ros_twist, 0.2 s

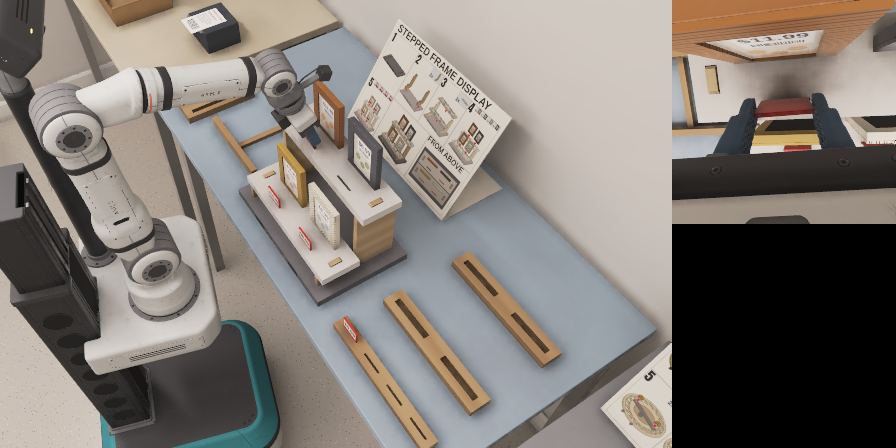R 446 117 250, 30 19 -93, 29 -95 -10, 49. Base. Camera 234 -872 1252, 16 58 -80, 96 -27 0

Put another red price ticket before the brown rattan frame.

twist: {linear: {x: -0.008, y: -0.003, z: -0.010}, angular: {x: 0.00, y: 0.00, z: 0.00}}
gripper: {position: 0.035}
cmd_vel: {linear: {x: 0.000, y: 0.000}, angular: {z: 0.00}}
